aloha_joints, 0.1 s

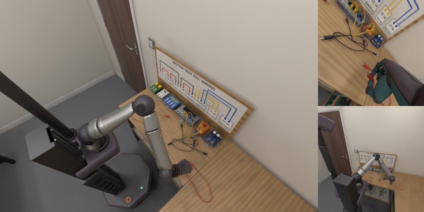R joints 29 64 -44 101 -72 -59 39, 378 -402 891, 0 -16 -99, 100 2 0, 2, tips 18 34 106, 18 57 108, 7 45 63, -10 43 56, -22 41 51. Torso joints 778. Base. Camera 174 -523 1862, 33 50 -80, 78 -62 -7
[0.511, 1.108, -0.764, 1.757, -1.249, -1.025, 0.685, 0.02, 0.018, 0.034, 0.106, 0.018, 0.057, 0.108, 0.007, 0.045, 0.063, -0.010, 0.043, 0.056, -0.022, 0.041, 0.051, 0.778, 0.000, 0.000, 0.000]

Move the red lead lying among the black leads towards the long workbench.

[0.464, 1.144, -0.706, 1.850, -1.100, -1.003, 0.526, 0.00, 0.019, 0.039, 0.104, 0.019, 0.052, 0.105, 0.007, 0.044, 0.063, -0.010, 0.044, 0.056, -0.022, 0.041, 0.051, 0.778, 0.000, 0.000, 0.000]
